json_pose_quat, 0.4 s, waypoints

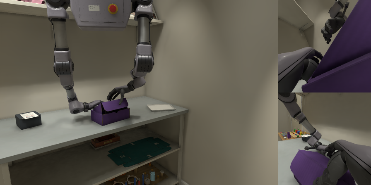R 204 -59 140, -28 49 -83, 62 75 23, 83, tips 16 -4 124, 25 94 125, 5 95 125, -15 94 122, -38 93 107. L 296 6 44, 23 -69 -68, -45 55 -70, 35, tips 15 -12 125, 24 -81 126, 5 -44 74, -11 -40 66, -27 -37 60. Base. Camera -1046 -1 461, 96 -18 -21, -18 -98 0
{"right": {"position": [0.204, -0.059, 0.140], "rotation": [0.219, -0.295, -0.909, -0.197], "gripper": 0.083, "thumb": [0.016, -0.004, 0.124], "index": [0.025, 0.094, 0.125], "middle": [0.005, 0.095, 0.125], "ring": [-0.015, 0.094, 0.122], "little": [-0.038, 0.093, 0.107]}, "left": {"position": [0.296, 0.006, 0.044], "rotation": [0.013, -0.264, 0.879, -0.397], "gripper": 0.035, "thumb": [0.015, -0.012, 0.125], "index": [0.024, -0.081, 0.126], "middle": [0.005, -0.044, 0.074], "ring": [-0.011, -0.040, 0.066], "little": [-0.027, -0.037, 0.060]}, "base": [0.000, 0.000, 0.000]}

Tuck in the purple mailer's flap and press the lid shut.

{"right": {"position": [0.213, -0.053, 0.118], "rotation": [0.207, -0.290, -0.911, -0.207], "gripper": 0.070, "thumb": [0.013, 0.002, 0.125], "little": [-0.038, 0.093, 0.108]}, "left": {"thumb": [0.015, -0.012, 0.124], "index": [0.023, -0.081, 0.126], "ring": [-0.011, -0.040, 0.065]}}
